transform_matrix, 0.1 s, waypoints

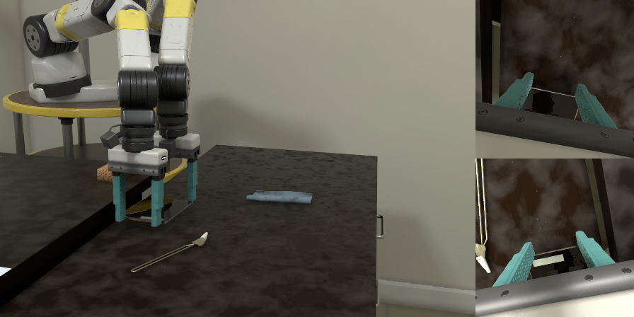R 775 -163 36, 3 -4 -100, -76 -65 0, 70. L 666 -29 34, -3 4 -100, 76 65 0, 70. Camera 1786 -540 433, -83 50 -25, 52 86 2
right matrix: 0.654 -0.756 0.030 0.775 -0.755 -0.654 -0.036 -0.163 0.047 0.001 -0.999 0.036; gripper: 0.070
left matrix: -0.653 0.757 -0.032 0.666 0.756 0.654 0.041 -0.029 0.052 0.003 -0.999 0.034; gripper: 0.070

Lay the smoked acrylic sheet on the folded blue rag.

right matrix: 0.478 -0.878 0.010 0.764 -0.878 -0.478 -0.024 -0.113 0.026 0.003 -1.000 0.050
left matrix: -0.477 0.879 -0.011 0.689 0.879 0.477 0.030 0.028 0.032 0.004 -0.999 0.051
